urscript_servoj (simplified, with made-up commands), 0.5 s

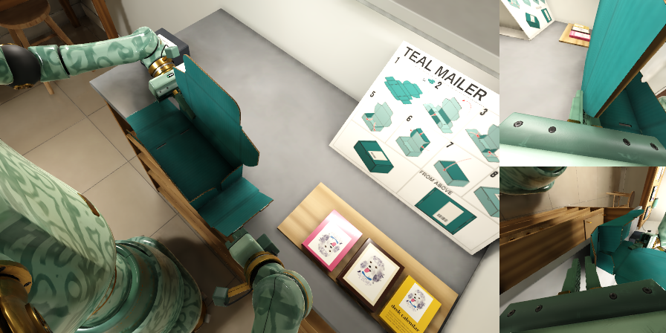R joints -13 48 -6 119 100 -68 30, 329 -217 50, 24 71 -66, -13 70 70, 10. L joints 34 28 -36 74 128 -87 120, 467 94 62, -7 -90 -43, -100 8 0, 3. Torso joints 385. Base. Camera 205 -338 675, 37 31 -88, 70 -71 4
right: servoj([-0.2289, 0.8371, -0.1128, 2.0846, 1.7487, -1.1817, 0.5247])
right: rq_move(231)
left: servoj([0.5979, 0.4842, -0.6275, 1.2938, 2.2336, -1.5098, 2.0861])
left: rq_move(249)
set_torso([0.385])
set_base([0.000, 0.000, 0.0000])

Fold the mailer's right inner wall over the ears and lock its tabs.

right: servoj([0.0583, 0.7945, -0.3148, 2.1974, 1.5855, -1.3004, 0.9304])
right: rq_move(131)
left: servoj([0.5998, 0.4750, -0.6339, 1.2811, 2.2251, -1.5119, 2.0805])
left: rq_move(255)
set_base([0.000, 0.000, 0.0002])
